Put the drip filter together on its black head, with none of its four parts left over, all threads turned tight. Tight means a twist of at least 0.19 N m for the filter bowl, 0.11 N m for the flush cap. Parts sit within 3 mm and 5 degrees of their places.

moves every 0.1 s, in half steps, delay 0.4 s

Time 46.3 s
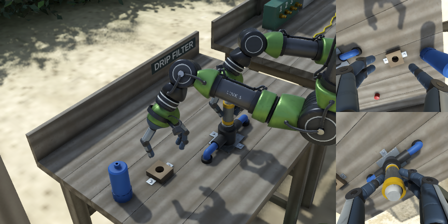C537 R536681487502600500595498532028t500478645i512523646m488523646e638629486 L487681448500600500409500459073t500545645i512456646m488456646e580635418

Rt500501500i500500501m500500501 L482476490
Rt500499500i500502500m500502500 L454458477
R502496500t500497500i500503500m500503500 L427446465500502500500
R502484500t500496500i500504500m500504500 L400446452
R502464500t500491500i500508500m500508500 L383452444500504500500
R505428503t500490500i500509500m500509500 L375466441
R512400511 L377478441502504502500
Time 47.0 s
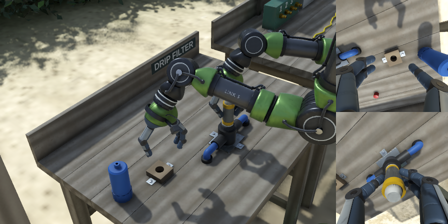C537 R536681487502600500595498532031t500476645i512524647m488525647e637629487 L483677446500600500409500459073t500545645i512456646m488456646e576635419

R528384532 L400490450
R548390556 L426496461500502502500
R569414585500500500500 L458498477
R585442607
R593476618500500502500t500499501
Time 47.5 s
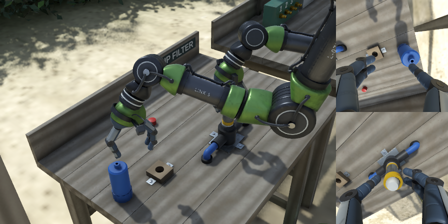C537 R536669489502600500595499532052t500465645i512534647m488534647e637629487 L459671435500600500408501461073t500545645i512456646m488456646e558631422

R596508621
R593540618
R586566611
R577590597
R565602582502500500500
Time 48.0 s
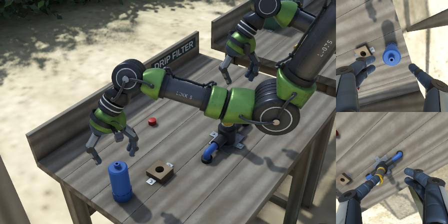C537 R549658505501600500595500532053t500464645i512534647m488535647e646631491 L453671432500600500408500461073t500545645i512456646m488456646e553629422

R549594561
R535574540
R522544523
R510522510
R505508503
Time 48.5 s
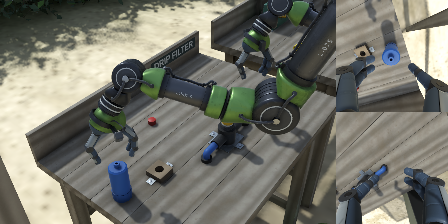C537 R564672525500600499595500532054t500464646i512534647m488535647e656634492 L453671432500600500408500461073t500545645i512456646m488456646e553629422

hold
hold
hold
L504508501
L504522499t500495500i500504500m500504500
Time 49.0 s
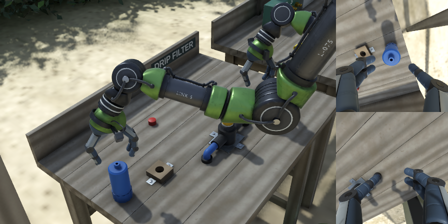C537 R567679528500600500595500532054t500464646i512534647m488535647e658634492 L453671432500600500408500461073t500545645i512456646m488456646e553629422

L504550499i500505500m500505500
L504574499t500495500i500505500m500505500
L504594501t500499500i500501500m500501500
L504600501t500495500i500504500m500504500
L504588501t500497500i500503500m500503500
L504568501t500495500i500504500m500504500
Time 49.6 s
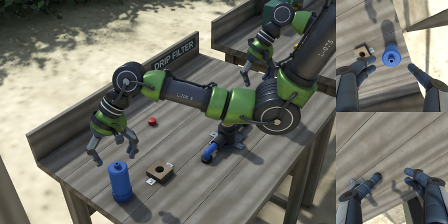C537 R567680528500600500595500532054t500464646i512534647m488535647e658634492 L453675432500600500408500461066t500542645i512459646m488459646e554629421

L504544501i500503500m500503500
L504526501t500490500i500511500m500511500
Lt500495500i500504500m500504500
L502504498t500489498i500509499m500509499
Lt500484495i500512497m500511497
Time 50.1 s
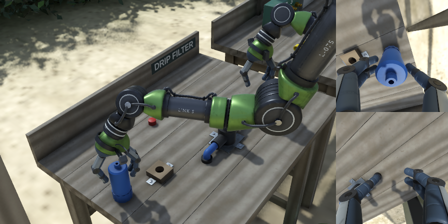C537 R567679528500600500595500532054t500464646i512534647m488535647e658634492 L453692432500600500408500461057t500537645i512463647m488463647e554630421

Li500513497
Lt500483496i500515497m500514497
hold
L504496501
L508486502
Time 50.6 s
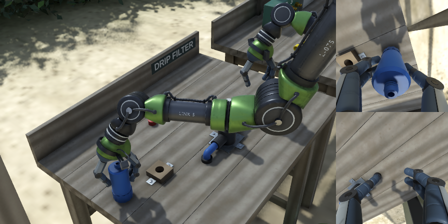C537 R567679528500600500595500532054t500464646i512534647m488535647e658634492 L453694432500600500408500461046t500531645i512468646m488469646e554629422

L513468507500502500500
L529438516500506500500
L547412530500510500500
L571394545500512500500
L589390556500512500500
L603394565500512500500
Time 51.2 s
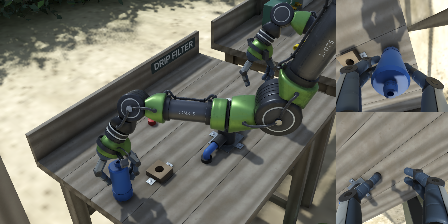C537 R567680528500600500595500532054t500464646i512534647m488535647e658634492 L454691433500600500407500462046t500531645i512468646m488469646e555630421

L610402571500512500500
L617410576500512498500
L621416577500512498500
L623422579500514498500
L627428580500514498500
